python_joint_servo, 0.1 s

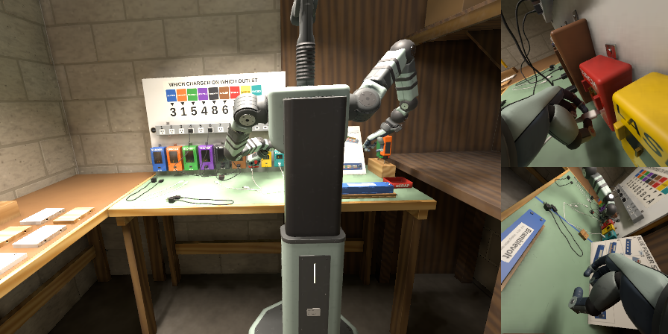R joints 152 35 -46 117 -37 -34 -103, 334 -380 173, 0 0 -100, 42 91 0, 14, tips 14 21 90, 14 58 91, 5 37 62, -9 33 55. L joints 42 22 132 80 32 101 -18, 593 222 58, 49 6 -87, 0 -100 -6, 3, tips 11 -27 91, 16 -48 92, 5 -38 53, -8 -37 47. Torso joints 829. Base. Camera -905 159 447, 97 5 -25, 4 -100 -5
right.servo_j([2.659, 0.619, -0.803, 2.041, -0.641, -0.589, -1.806])
right.gripper.move(0.014)
right.move_thumb(0.014, 0.021, 0.090)
right.move_index(0.014, 0.058, 0.091)
right.move_middle(0.005, 0.037, 0.062)
right.move_ring(-0.009, 0.033, 0.055)
left.servo_j([0.736, 0.376, 2.298, 1.389, 0.551, 1.771, -0.307])
left.gripper.move(0.003)
left.move_thumb(0.011, -0.027, 0.091)
left.move_index(0.016, -0.048, 0.092)
left.move_middle(0.005, -0.038, 0.053)
left.move_ring(-0.008, -0.037, 0.047)
torso.move(0.829)
base.move(0.000, 0.000, 0.000)

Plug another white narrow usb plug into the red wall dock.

right.servo_j([2.662, 0.618, -0.808, 2.046, -0.642, -0.588, -1.810])
right.move_thumb(0.014, 0.020, 0.091)
left.servo_j([0.717, 0.383, 2.311, 1.421, 0.552, 1.788, -0.310])
left.gripper.move(0.000)
left.move_thumb(0.018, -0.048, 0.078)
left.move_index(0.020, -0.028, 0.076)
left.move_middle(0.005, -0.038, 0.052)
base.move(0.000, 0.000, 0.001)
